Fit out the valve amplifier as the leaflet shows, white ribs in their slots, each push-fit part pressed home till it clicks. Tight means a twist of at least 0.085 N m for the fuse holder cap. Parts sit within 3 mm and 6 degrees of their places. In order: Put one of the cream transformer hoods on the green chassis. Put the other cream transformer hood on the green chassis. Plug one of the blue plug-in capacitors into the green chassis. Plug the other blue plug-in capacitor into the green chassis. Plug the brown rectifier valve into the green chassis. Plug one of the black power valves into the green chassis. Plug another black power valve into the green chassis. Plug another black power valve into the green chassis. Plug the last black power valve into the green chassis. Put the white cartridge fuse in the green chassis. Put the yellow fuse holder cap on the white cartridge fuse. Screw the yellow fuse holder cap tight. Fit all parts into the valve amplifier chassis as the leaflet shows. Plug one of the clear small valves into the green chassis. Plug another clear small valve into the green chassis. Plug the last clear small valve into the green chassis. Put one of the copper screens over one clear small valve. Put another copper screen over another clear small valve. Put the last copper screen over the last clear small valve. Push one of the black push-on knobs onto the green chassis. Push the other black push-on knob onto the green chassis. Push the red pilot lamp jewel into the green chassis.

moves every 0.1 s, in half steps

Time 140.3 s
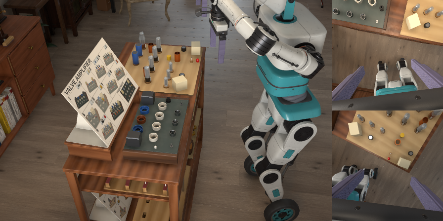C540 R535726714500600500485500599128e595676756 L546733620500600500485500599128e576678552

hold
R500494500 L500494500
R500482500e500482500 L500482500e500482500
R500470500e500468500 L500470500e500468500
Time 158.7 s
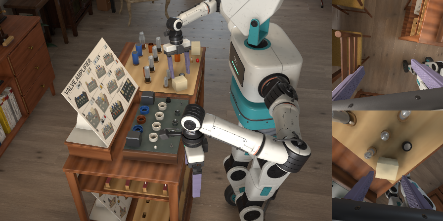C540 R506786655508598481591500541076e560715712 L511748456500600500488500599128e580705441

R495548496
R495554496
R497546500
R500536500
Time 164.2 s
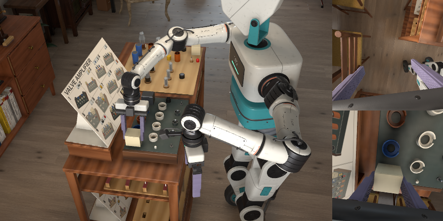C540 R453786544496598480598500482063e502709615 L511748456500600500488500599128e580705441

R500512500
R500506500
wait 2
R500502500500500500511
R500500500
hold
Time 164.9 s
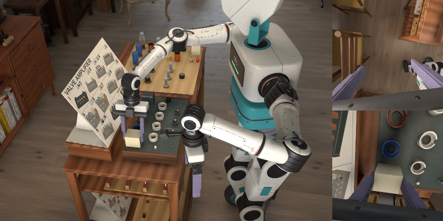C540 R453787544496598480598500482063e502710615 L511748456500600500488500599128e580705441

hold
hold
hold
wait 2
R500478500
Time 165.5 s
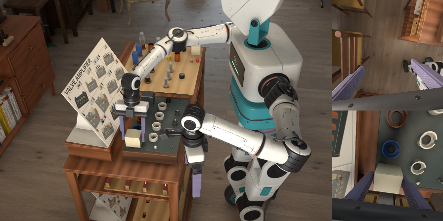C540 R453787544496598480598500482074e502710615 L511748456500600500488500599128e580705441

R501456502
R505444507
R507444517
R515458543503498500500
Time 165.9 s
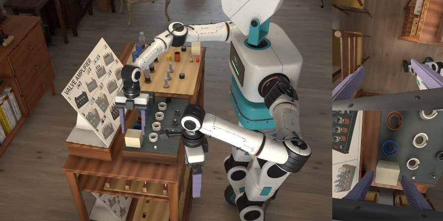C540 R454778545496598480598500482074e502704619 L511748456500600500488500599128e580705441

R528474571504498499500e494460582
R534490591504498499500e497462597
R538502600505498497500e502474601
R539508602505498497500e508480599
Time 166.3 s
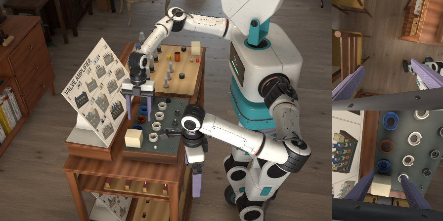C540 R461773563496598483599501483074e501697639 L511748456500600500488500599128e580705441

R540508603506498498500
R540508603508498497500
R540508603508498497500
R540510603508498497500
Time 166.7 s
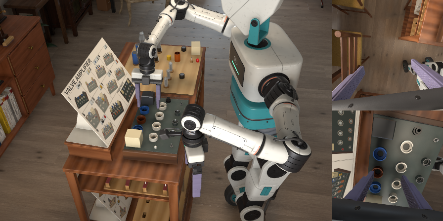C540 R470775585497599487599501485074e505694660 L511748456500600500488500599128e580704441

R539508602508498497490e536492580
R539508602508498497500e541492576
R539508602508498497500
R540508603509498499500
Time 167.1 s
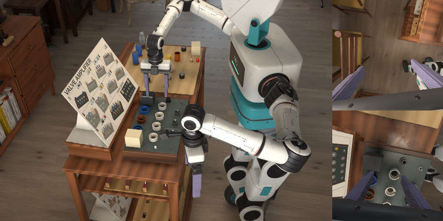C540 R477776605498600491599500486074e514693678 L511748456500600500488500599128e580705441

R540508603509498499500
R539506602508498497500
R538506603508498497500e564516567
R538508603509498499500e569518564
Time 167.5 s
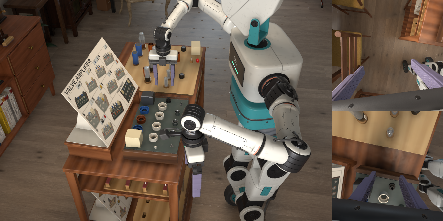C540 R487778630499600496599500488064e528697694 L511748456500600500488500599128e580705441

R539508602509498499500e575526562
R539508602508498497500
R539506602508498497500
R539506602509498499500
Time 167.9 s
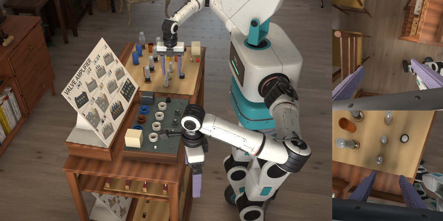C540 R496780652500600501599500489064e545705707 L511748456500600500488500599128e580705441

R540506603509498499500
R539506605509498499500
R538506603509498499500
R538508603509498499500
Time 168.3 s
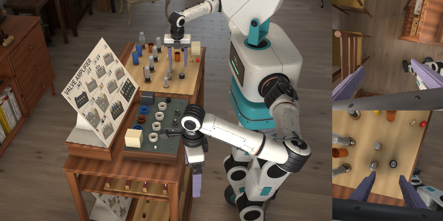C540 R504781674500600506600501491064e565718713 L511748456500600500488500599128e580705441

R539506605509498499500
R540506606509498499500
R539506605509498499500
R539506605509498499500e565516491
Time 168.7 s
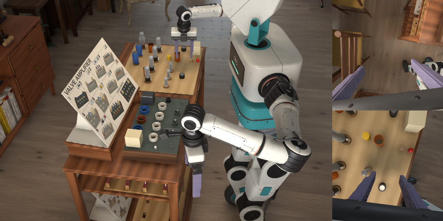C540 R513783696500599511600501493064e583728713 L511748456500600500488500599128e580705441

R539506605509498499500e562502491
R539506605509500499500e555494491
R539506605509500499500e546498490
R538506603507498500500e541504489
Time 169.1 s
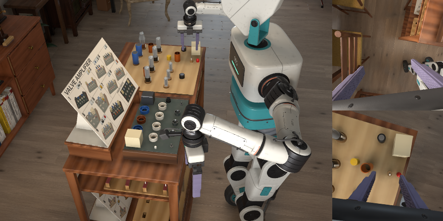C540 R522784718501599516600500494064e595728711 L511748456500600500488500599128e580705441

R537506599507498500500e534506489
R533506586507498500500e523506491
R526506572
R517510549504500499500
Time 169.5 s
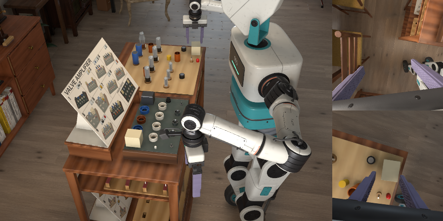C540 R529786737501598519600500496064e601729709 L511748456500600500488500599128e580705441

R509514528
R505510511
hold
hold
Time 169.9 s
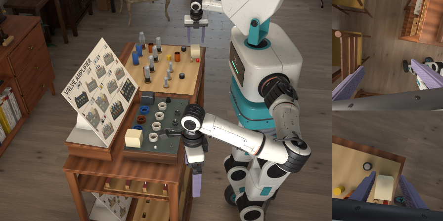C540 R531788741501598521600500496064e602729708 L511748456500600500488500599128e580705441

hold
hold
R496490488497498500500
R494482475493498500500
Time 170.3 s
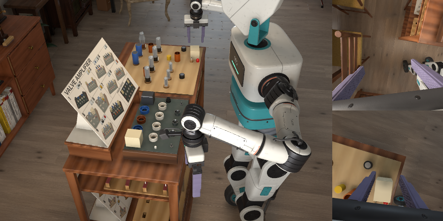C540 R530786739501598519600500496064e602729708 L511748456500600500488500599128e580705441

R491488455488500501500
R492502442487500502500
R494512453490498500500e499510498
R496516473493498500500
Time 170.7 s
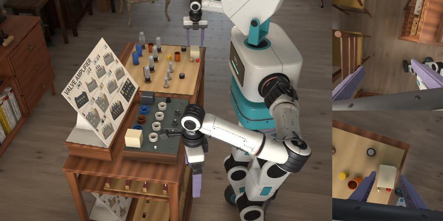C540 R529787729500599512600500497064e602730708 L511748456500600500488500599128e580705441

R496510488
hold
hold
hold
R500520503
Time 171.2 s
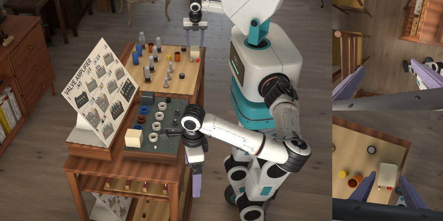C540 R529788728500599511600500497064e602731708 L511748456500600500488500599128e580704441

R500540503
R501544502
R500538500
R500530500
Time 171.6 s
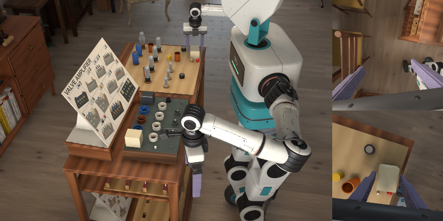C540 R529796729500599511600500497064e602730708 L511748456500600500488500599128e580704441

R500522500
R500512500
hold
hold
R500500500500500500484
